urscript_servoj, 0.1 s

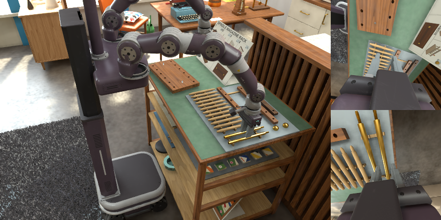R joints 30 77 3 61 0 39 -30, 507 -446 70, -1 1 -100, 0 -100 -1, 30. L joints -19 39 15 80 -1 45 116, 505 39 249, 0 1 -100, 99 12 0, 34. Torso joints 841. Base. Camera -150 -1159 908, 27 74 -62, 94 -35 -1
servoj([0.5235, 1.3458, 0.0476, 1.0685, 0.0036, 0.6848, -0.5263]) # right
rq_move(175) # right
servoj([-0.3281, 0.6892, 0.2674, 1.3968, -0.0112, 0.7866, 2.0275]) # left
rq_move(162) # left
set_torso([0.841])
set_base([0.000, 0.000, 0.0000])

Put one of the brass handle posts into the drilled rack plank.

servoj([0.5191, 1.3946, 0.0367, 1.0189, 0.0042, 0.6980, -0.5137]) # right
servoj([-0.3283, 0.6912, 0.2664, 1.3944, -0.0115, 0.7886, 2.0277]) # left
set_base([0.000, 0.000, -0.0001])
